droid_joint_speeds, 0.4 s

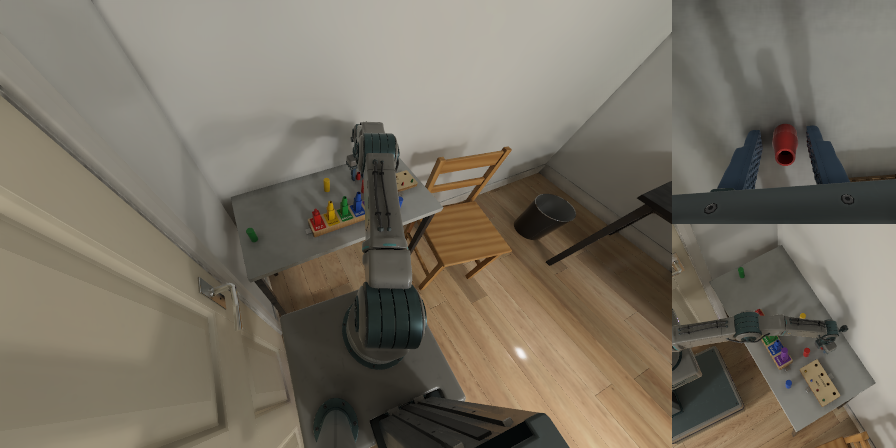R joints 20 74 1 48 -1 58 -23, 710 -230 15, -1 0 -100, 7 -100 0, 40. Torso joints 594. Base. Head -19 55. Camera -8 127 774, 54 -18 -82, -32 -95 0

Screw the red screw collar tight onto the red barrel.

[0.00, 0.00, 0.00, 0.00, 0.00, 0.00, 0.00, 0.85, 0.000, 0.000, 0.000, 0.000, 0.00, 0.00]
